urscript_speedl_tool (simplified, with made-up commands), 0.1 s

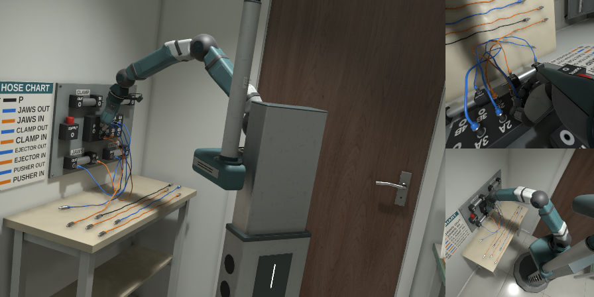R -445 308 1850, -30 61 73, -24 69 -68, 1, tips 19 35 106, 19 56 107, 7 45 63. Base. Camera 602, 3 18 98, 99 -15 0

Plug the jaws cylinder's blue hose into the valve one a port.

speedl(in_tool([0.000, 0.000, 0.000, 0.00, 0.00, 0.00]), a=5)
rq_move(253)
set_thumb([-0.002, -0.010, 0.011])
set_index([0.000, 0.000, 0.000])
set_middle([0.000, 0.000, 0.000])
set_base([0.002, 0.000, 0.01])
